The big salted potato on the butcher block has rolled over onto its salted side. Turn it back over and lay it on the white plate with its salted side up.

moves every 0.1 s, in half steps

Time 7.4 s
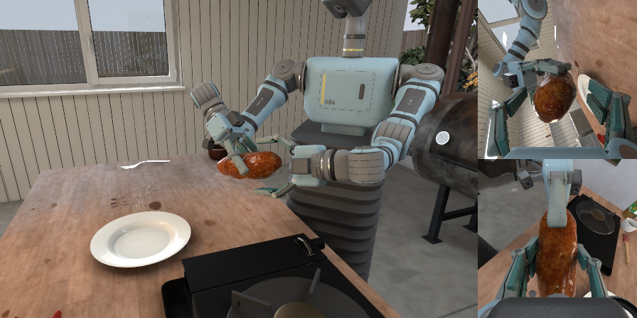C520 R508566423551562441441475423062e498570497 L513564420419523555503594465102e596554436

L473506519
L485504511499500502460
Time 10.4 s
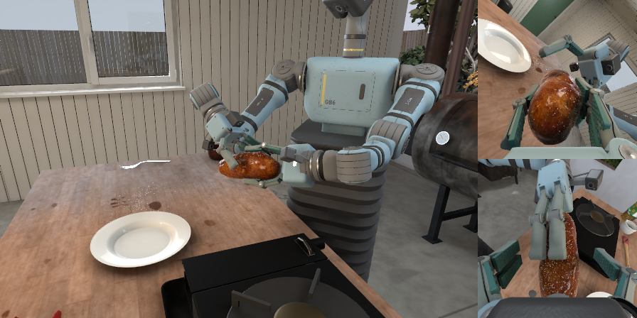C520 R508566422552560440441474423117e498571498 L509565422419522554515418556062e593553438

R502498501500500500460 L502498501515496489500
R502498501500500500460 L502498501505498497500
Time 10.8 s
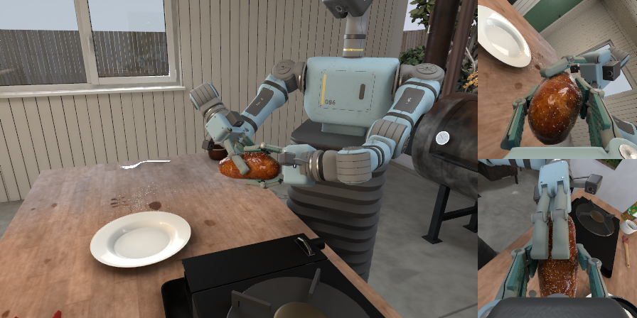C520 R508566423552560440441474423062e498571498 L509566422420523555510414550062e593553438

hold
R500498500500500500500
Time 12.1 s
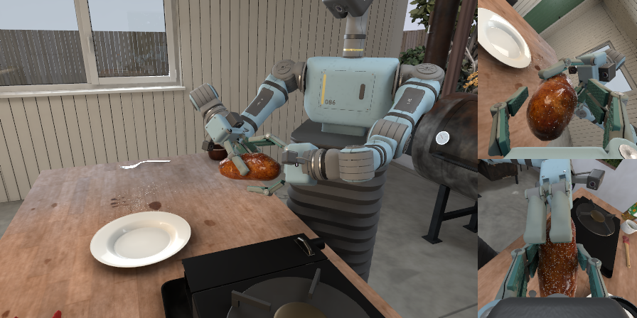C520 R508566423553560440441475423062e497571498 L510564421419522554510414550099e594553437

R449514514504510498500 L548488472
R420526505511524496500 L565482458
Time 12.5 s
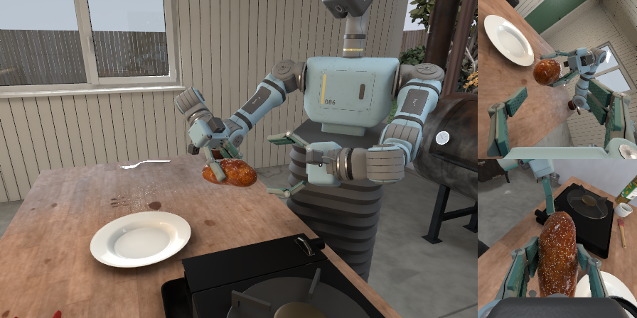C520 R493571423546563437430482431062e492569503 L522561413419522554509414550102e600554433

R382546462521558494500 L557484464
R382546459519564493500 L539490476
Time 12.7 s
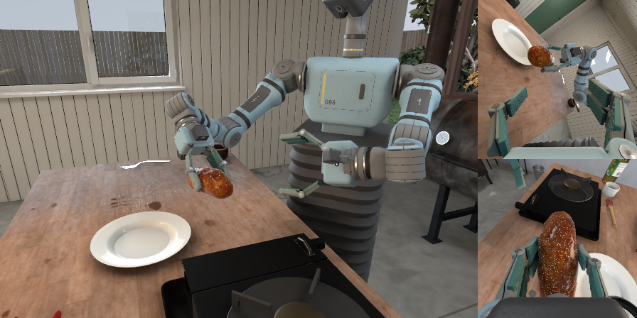C520 R481576419536566434418489444062e491566501 L528559409419523554509414550102e604553430

R381544461516566493500 L525494487
R381544466514566496500 L511496496
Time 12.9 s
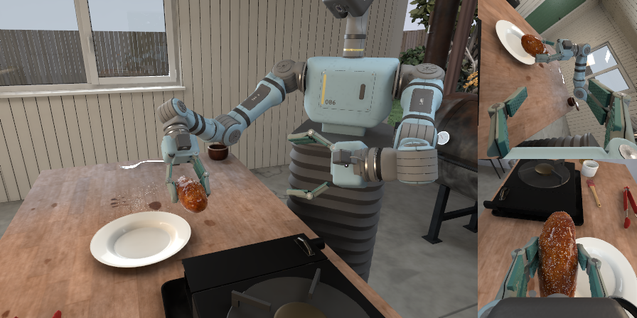C520 R469581415523569432407495463062e490563498 L531559407419522554510414550102e605552429

R384544469512566495500
R396544474508562497500
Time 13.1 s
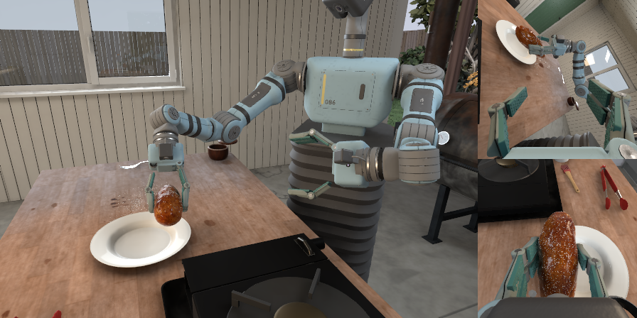C520 R457587412510572432401499484062e490559495 L531559407419523554510414550102e605552429

R413544481507554498500
R438544489504542501500
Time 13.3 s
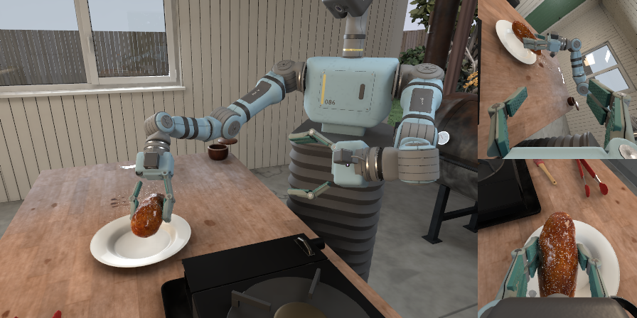C520 R450590410501574432400500499062e490555492 L531559407419523554510414550102e605552429

R461540493502528501500
R481522497500516503500
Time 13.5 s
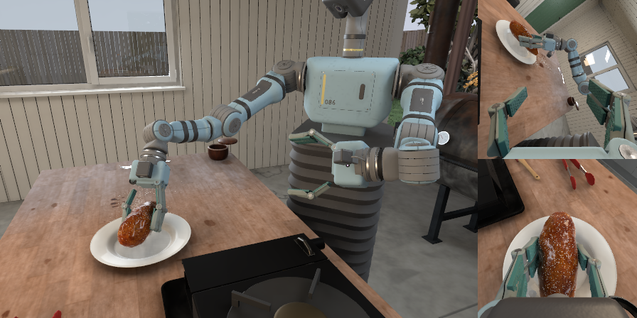C520 R444597409492575434401501513062e491553490 L531559407419523554510414550102e605552429

R494504500
hold
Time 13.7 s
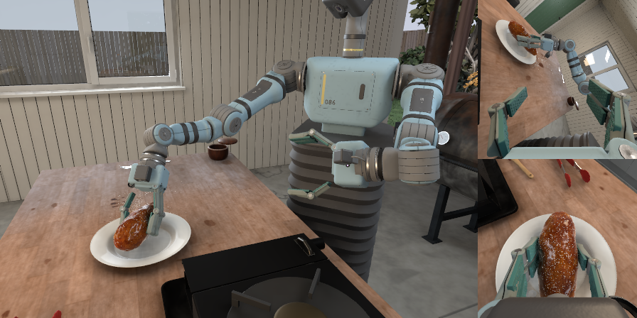C520 R443598409489575434401500517062e491553490 L531559407419522555510414550102e605552429

hold
hold
hold
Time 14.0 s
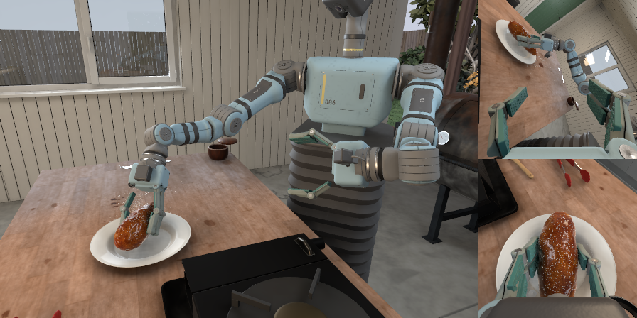C520 R443598408489575434401500517062e491554490 L531559407419522555510414550102e605552429

L503500500
R502494501 L504502501
hold
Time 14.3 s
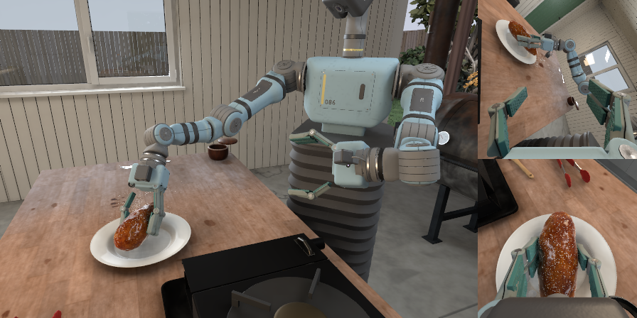C520 R443598408489575434401500516062e491554490 L531559407419522555510414550102e606552429

hold
L502498501
hold
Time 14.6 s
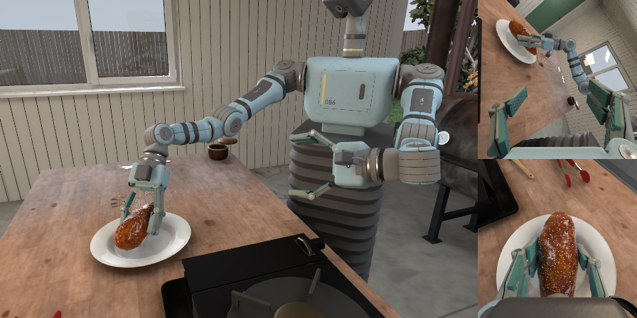C520 R443598408489575434401500516062e491554490 L531559407419522555510414550102e606552429

R500502500
R499512502
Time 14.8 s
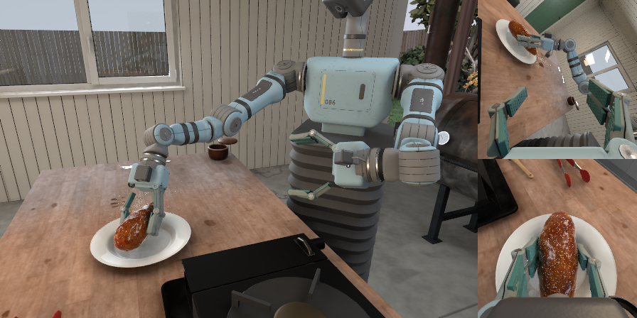C520 R442598408489575434401500516062e491553489 L531559407419522555510414550102e606552429

R502520501
R502520501
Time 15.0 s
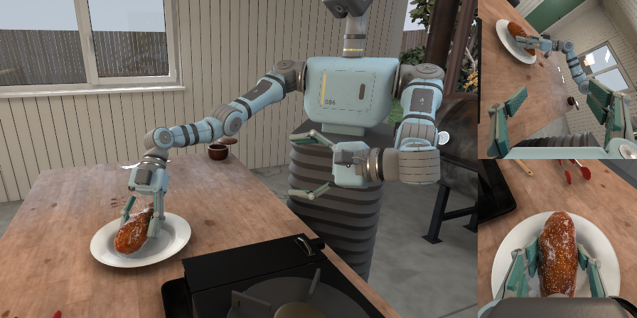C520 R443601408489575434401500516062e491553489 L531559407419522555510414550102e606552429

R502516501
R499508502
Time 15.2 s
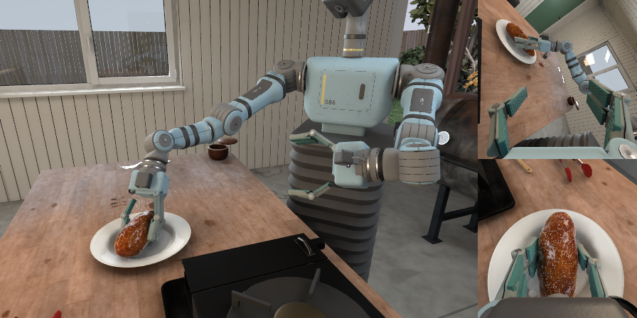C520 R443603408489575434401500516062e491552489 L531559407419522555510414550102e606552429

R500504503
hold
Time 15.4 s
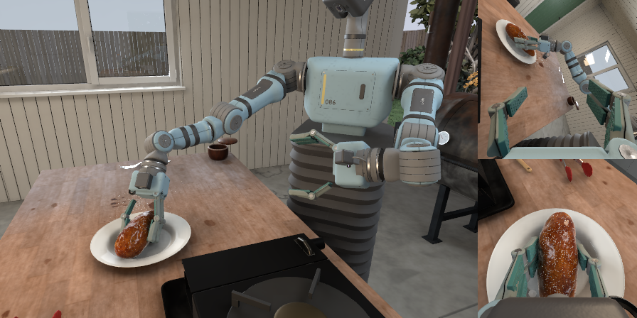C520 R443603408489575435401500516062e491551488 L531559407419522555510414550102e606552429

hold
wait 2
R502504501
